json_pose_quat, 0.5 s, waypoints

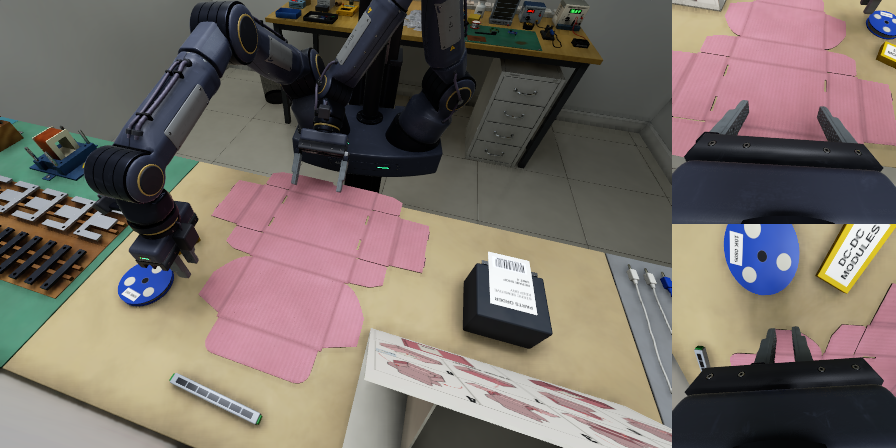R 641 -307 63, 0 0 -100, -100 1 0, 22. L 378 -105 66, 74 -7 -67, -9 -100 0, 100. Base. Camera 906 7 554, -64 -8 -76, -14 99 2
{"right": {"position": [0.641, -0.307, 0.063], "rotation": [0.001, 0.704, -0.710, 0.000], "gripper": 0.022}, "left": {"position": [0.378, -0.105, 0.066], "rotation": [0.017, 0.912, -0.041, 0.407], "gripper": 0.100}, "base": [0.000, 0.000, 0.000]}

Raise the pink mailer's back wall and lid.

{"right": {"position": [0.641, -0.308, 0.029]}, "left": {"position": [0.385, -0.106, 0.024], "rotation": [0.019, 0.912, -0.045, 0.407]}, "base": [0.000, 0.000, 0.001]}
